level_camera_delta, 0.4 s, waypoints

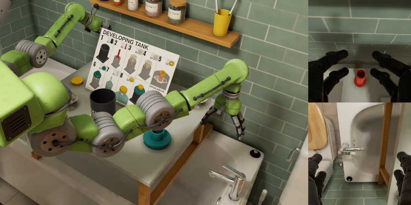R 297 837 916, 0 100 0, -85 0 53, 126, tips 18 -74 147, 18 74 147, -18 74 147, -18 -74 147. L -224 782 1567, 41 65 65, 84 0 -54, 41, tips 18 29 147, 18 -28 147, -18 -28 147, -18 28 147. Base. Camera 973, 3 62 78, 100 -5 0

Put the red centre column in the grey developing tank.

R499500500500500500500 L502507501501500500500t500500500i500500500m500500500r500500500 B500500500
